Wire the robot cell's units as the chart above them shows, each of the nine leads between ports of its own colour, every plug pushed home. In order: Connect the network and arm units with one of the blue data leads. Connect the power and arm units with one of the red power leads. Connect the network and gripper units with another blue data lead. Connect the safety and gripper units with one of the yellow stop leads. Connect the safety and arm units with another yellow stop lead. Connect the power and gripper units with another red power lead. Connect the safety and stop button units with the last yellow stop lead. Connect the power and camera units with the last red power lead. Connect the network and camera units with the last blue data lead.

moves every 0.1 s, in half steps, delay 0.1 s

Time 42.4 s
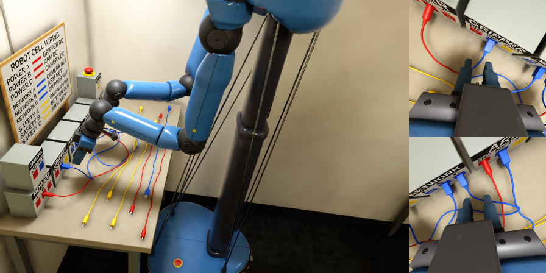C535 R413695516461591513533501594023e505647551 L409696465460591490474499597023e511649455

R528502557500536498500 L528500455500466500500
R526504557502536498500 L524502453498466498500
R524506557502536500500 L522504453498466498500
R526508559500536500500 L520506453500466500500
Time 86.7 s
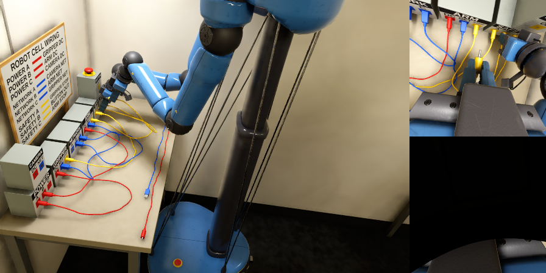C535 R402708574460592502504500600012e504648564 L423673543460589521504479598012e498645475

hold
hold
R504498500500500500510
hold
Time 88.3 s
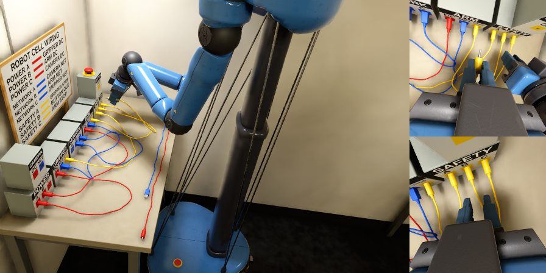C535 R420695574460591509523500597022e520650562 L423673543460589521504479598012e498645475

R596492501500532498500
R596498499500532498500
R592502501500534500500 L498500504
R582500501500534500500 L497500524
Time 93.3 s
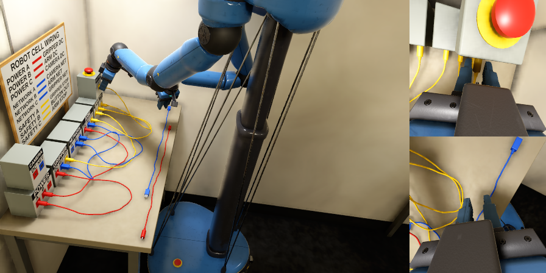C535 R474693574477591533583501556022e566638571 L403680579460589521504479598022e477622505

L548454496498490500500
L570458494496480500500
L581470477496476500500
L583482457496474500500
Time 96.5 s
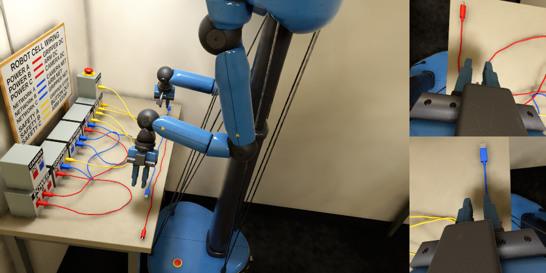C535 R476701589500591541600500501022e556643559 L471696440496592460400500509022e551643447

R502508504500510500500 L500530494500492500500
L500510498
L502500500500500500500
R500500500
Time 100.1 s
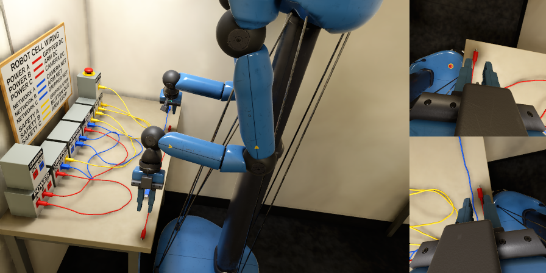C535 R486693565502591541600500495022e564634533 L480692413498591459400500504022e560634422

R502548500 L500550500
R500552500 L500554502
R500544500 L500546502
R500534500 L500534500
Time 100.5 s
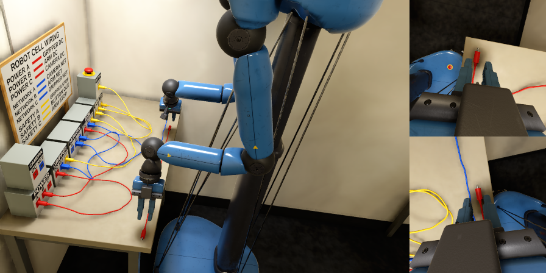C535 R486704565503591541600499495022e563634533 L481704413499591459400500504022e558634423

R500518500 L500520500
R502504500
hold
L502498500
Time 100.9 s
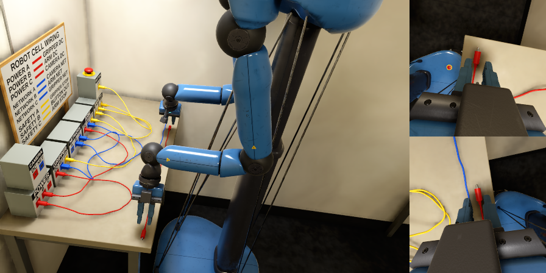C535 R486707565502591541600500495022e562634533 L480707413499591459400500504022e557635423

R500502500 L502502500
R500518504 L500518496500498502500
R500534508 L500534492
R500542510 L500538490500498500500
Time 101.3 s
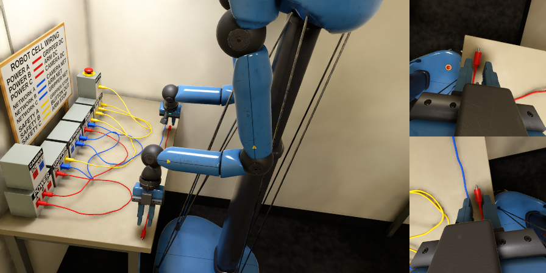C535 R487709565502591540600500495022e562635533 L481709413498591459400499503022e558635423

R500540510 L500536490
R500530506 L500530492
R500522504 L500522494
L500512496
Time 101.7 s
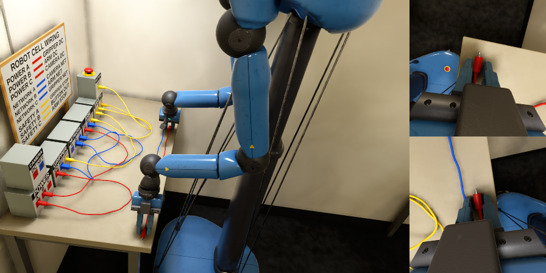C535 R487717567502591541600500495022e559635532 L480717411499591459400500502022e555635425

R500502500
hold
R500502500500500500478 L502502500500500500478
hold
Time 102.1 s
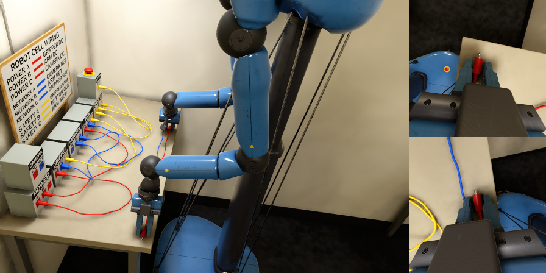C535 R487719567502591540600500495022e559636532 L480719410498591459400499503022e555635425

hold
hold
hold
hold
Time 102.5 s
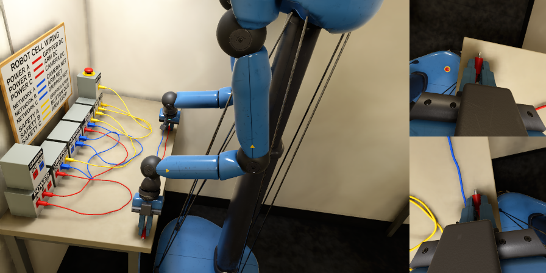C535 R486719567502591541600500495012e559636532 L481719410499591460400500503012e555635425

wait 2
R488484498500498500500 L482482505500502500500
R472464493500494502500 L466464509500506500500
R451446488500486504500 L460458510500516500500
R437436484500476504500 L458458510500526500500
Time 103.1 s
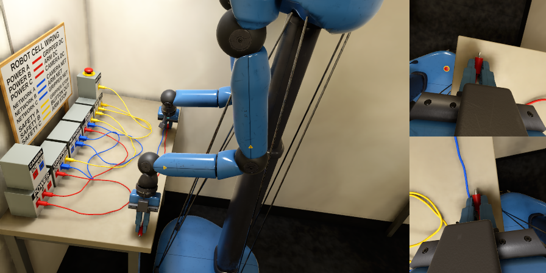C535 R484715567500591541600501497012e558636532 L477715411498591460400500505012e554636425

R429436479500470506500 L454460512500532500500
R423442473498468508500 L450464512500534500500
R419450467498466508500 L446468512500534500500
R414456463498466508500 L444472512500534502500
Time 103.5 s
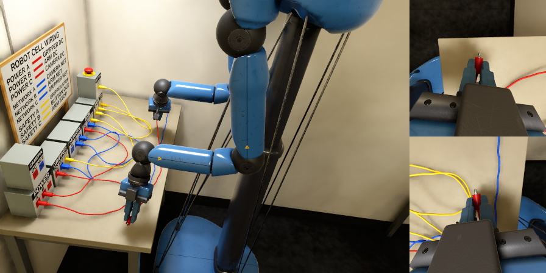C535 R468701562488591539598505519012e555637535 L467706414489591461404500528012e551637425

R414460461496468506500 L440478512500534502500
R414462459496468506500 L440484512500534500500
R416464455496468506500 L438488510500534500500
R422466447496468506500 L438490510500534500500
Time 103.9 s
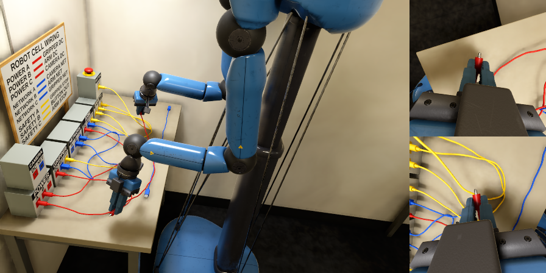C535 R451693554475591533591510540012e545639536 L456701416480591465413499549012e545638426

R431468435496466506500 L438490512500534500500
R443472424494466506500 L438492512500534502500
R459476414494468506500 L441492514500534502500
R468480405494468506500 L441492516500534500500
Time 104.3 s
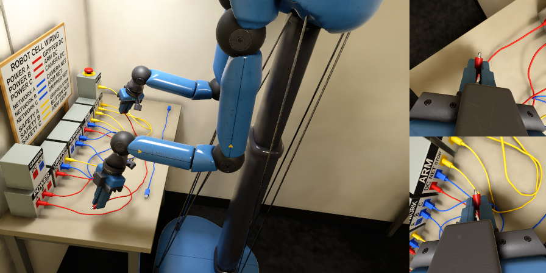C535 R433685539463590522575516564012e534640536 L440699419470591472431499573012e537639427

R474484403494468506500 L441494522500534500500
R478484401492468504500 L445498528500534500500
R480486401492466504500 L447500534500534500500
R480486401492466504500 L452502540500534500500
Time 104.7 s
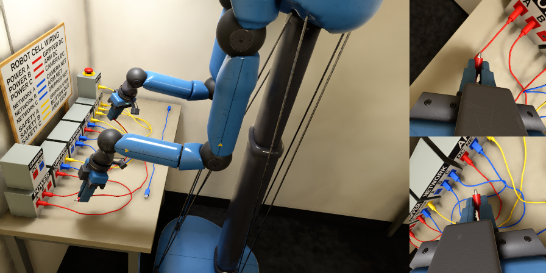C535 R427681517455589508557522579012e529640535 L427698424464591481453500588012e528640428

R480486401492468502500 L458506546500534502500
R480484401492468502500 L462508548500534502500
R480484401492466502500 L460512546502534500500
R482484403492468502500 L458516542502534500500
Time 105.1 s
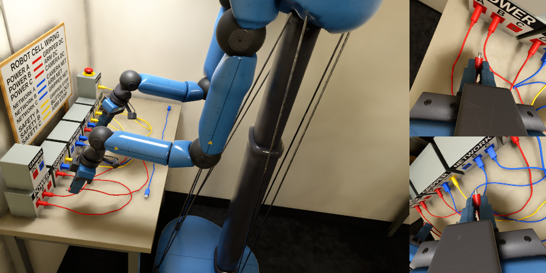C535 R423677495453588491534527590012e522639532 L417699434460591491478500597012e520639429

R482486407492470502500 L455522534500532500500
R485488413492472500500 L453524524500528500500
R487488430494476500500 L457524514500516500500
R492490452496482500500 L464520505
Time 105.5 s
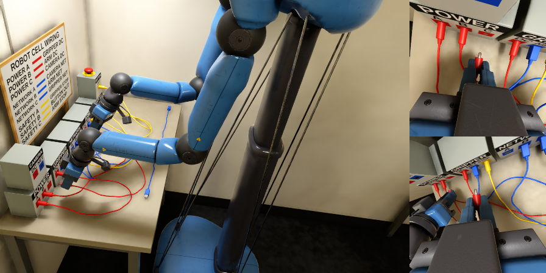C535 R419674474456586476512532594012e514637526 L407704441459591501502500600012e509638431

R497496476 L482510501
R500498492 L496502500
R502498500
hold
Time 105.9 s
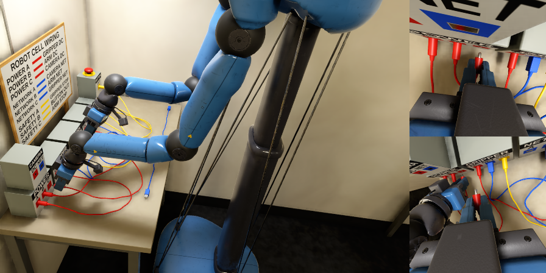C535 R417673467458586471504534594012e510636524 L402707442459591502504500600012e503636431

hold
hold
L494502500
L490504500
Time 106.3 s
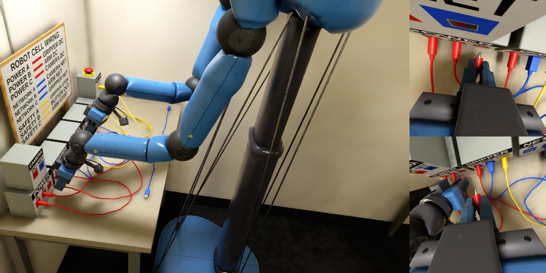C535 R418673467458586471505534594012e510636524 L402707442459591502504500600012e503636431

L486502499
L484500501
L484500501
L482500501
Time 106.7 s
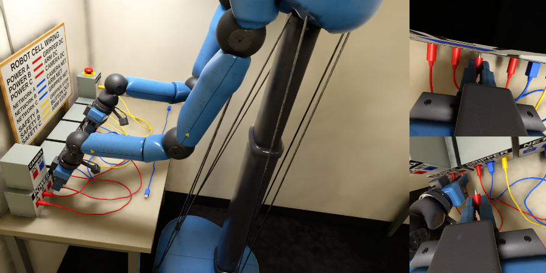C535 R418673467458586471505534594012e510636524 L399708442459591502504500600012e500635432

L474500501
L468500501
L470500501
hold
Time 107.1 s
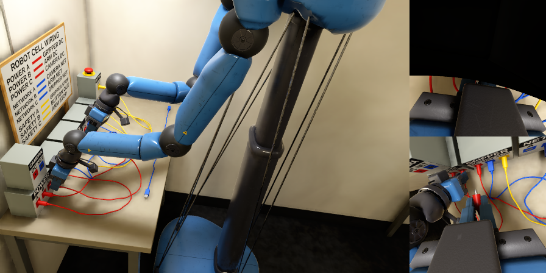C535 R418673467458586471504534594012e511636524 L397708442460592502504500600012e496634432

hold
L480500501
L490500500
L500500500
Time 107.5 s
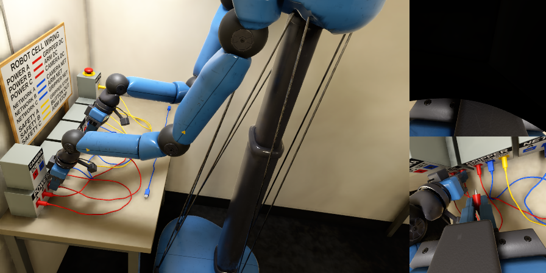C535 R418673467458586471505534594012e511636524 L397708442461592501504500600012e496634432

L502500500
L502500500
hold
hold
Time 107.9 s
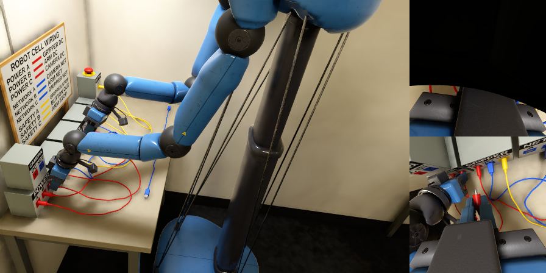C535 R417673467458586471505534594012e510636524 L397708442459591502504500600012e498635432

hold
hold
L502500500500500500512
hold
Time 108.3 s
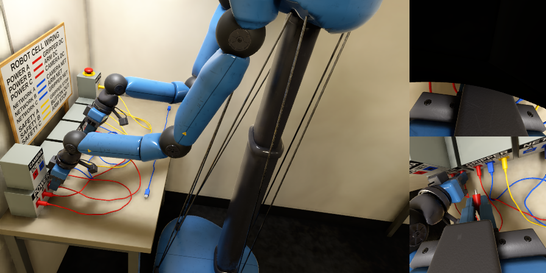C535 R417673467458586471505534594012e510636524 L397708442459591502504500600012e498635432

hold
hold
L502496500
L508478500
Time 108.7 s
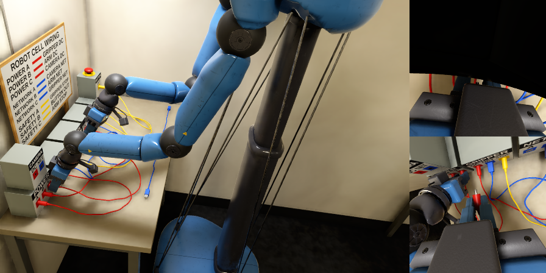C535 R418673467458586471505534594012e510636524 L397708442459591502504500600024e498635432

L520460499500496500500
L538448497500486500500
L556448494500474500500
L572460493500468500500
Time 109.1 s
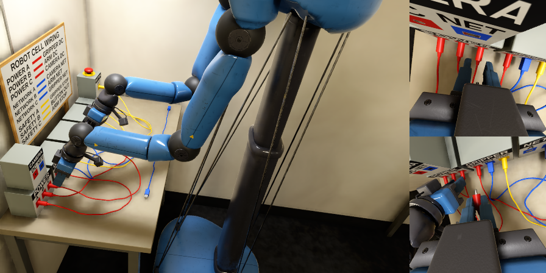C535 R417673467458586471505534594012e510636524 L404699441459591499496500600024e505637431

L582474491500468500500
L586486489500468500500
L587494485500466498500
L587498485500466498500
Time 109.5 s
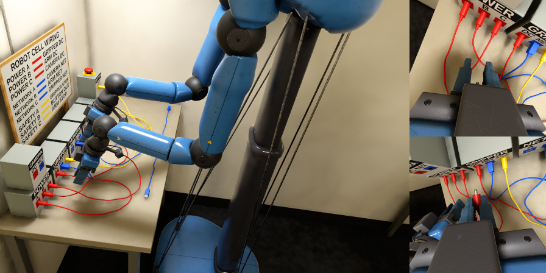C535 R418673467458586471505534594012e510636524 L422694439460591489472500596024e521640430

R500500496 L588500487500466500500
R497500478 L589500484500466500500
R494498456 L589500484500466500500
R489498436 L587502485500468500500
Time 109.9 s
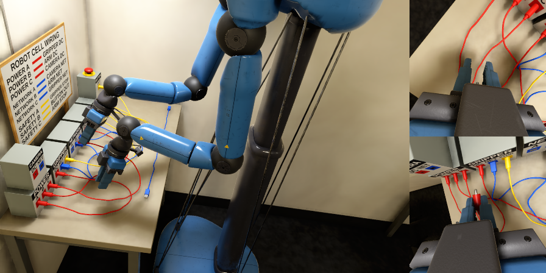C535 R417673464458586471505534594012e510636523 L442693436465591479447500585024e537639426

R487500420 L587502485500468498500
R487500412 L584500487500468498500
R486500410 L576500487500472500500
R482502411498498500500 L560500490500478500500
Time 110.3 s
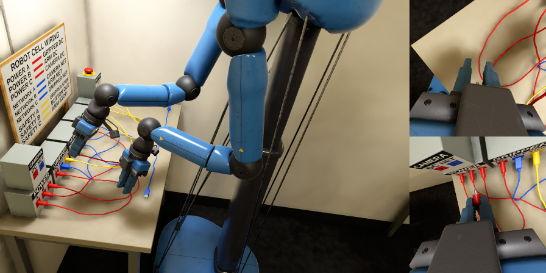C535 R414674448458586471505534594012e502632513 L459693433471591472430500572024e550637419

R475506415 L544500494500484498500
R461514433 L522500497500492498500
R452524456
R455526480 L500502500
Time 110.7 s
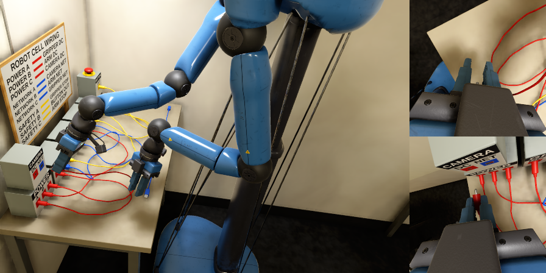C535 R407676429458586471504534594012e492623501 L469693431475591468422500562024e555634415

R464520497
R480512503
R494502502
hold
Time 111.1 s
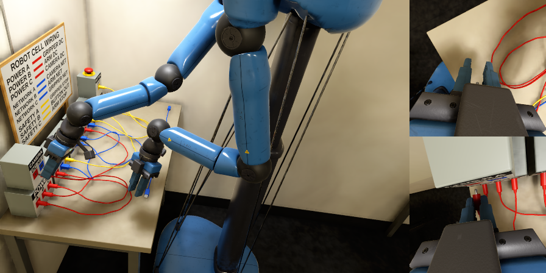C535 R401680427458586470504535594012e485616496 L469694431475591468422500562024e555634415

hold
R496500500
R492500498
R488500498
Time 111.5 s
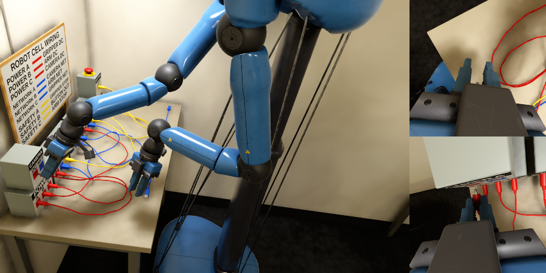C535 R400680427458586470504535594012e485616496 L469693431475591468422500562024e555634415

R484500501
R484500503
R482500501
R474500501
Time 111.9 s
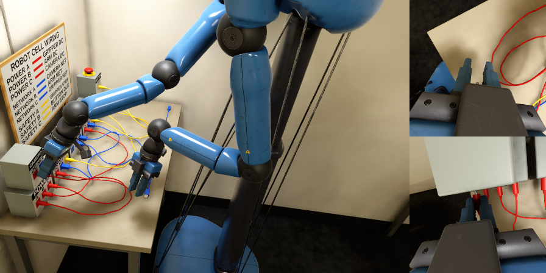C535 R398680427459586470504535594012e482613495 L469693431475591468422500562024e555634415

R468500501500500502500
R470500501
L494502500
hold
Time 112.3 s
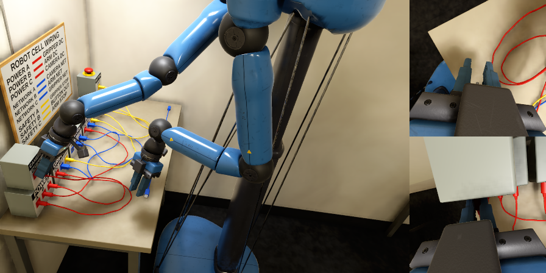C535 R396680427460587470504534594012e479609493 L470693431475591468422500562024e555634415

R482500501
R492500500
R502500500
R504500500
hold
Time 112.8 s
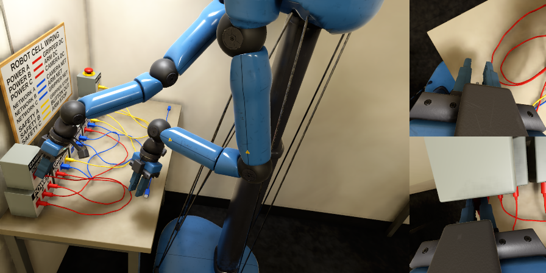C535 R396680427458586470504534594012e481612494 L469694431475591468422500562024e555635415

hold
hold
R500500500
hold
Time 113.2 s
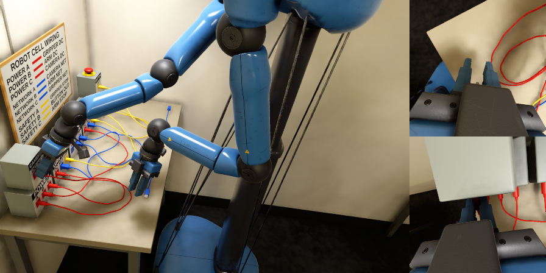C535 R396680427458586470504535594012e481612494 L469693432475591468422500562024e555634415

R502500500
hold
R500500500
hold
hold
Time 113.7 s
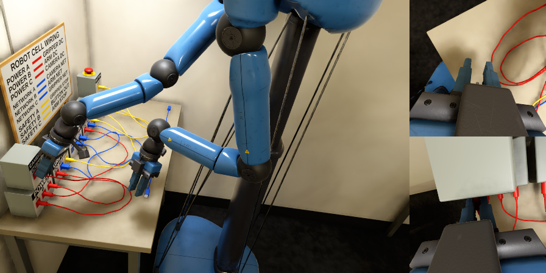C535 R396680427458586470504534594012e481612494 L469693432475591468422500562024e555634415

hold
R500500500500500500512
hold
hold
hold
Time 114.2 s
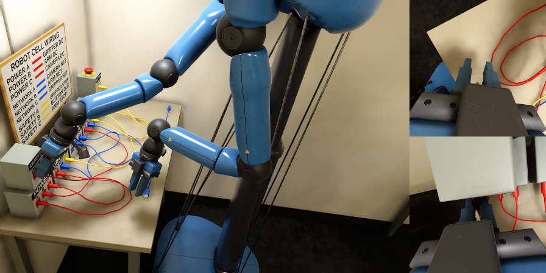C535 R396680427458586470504534594021e481611494 L469693432475591468422500562024e555634415

R500498500
R510484500 L500500502500498500500
R524464499500502500500 L502500506500496500500
R544452502502510500500 L502500508500496500500
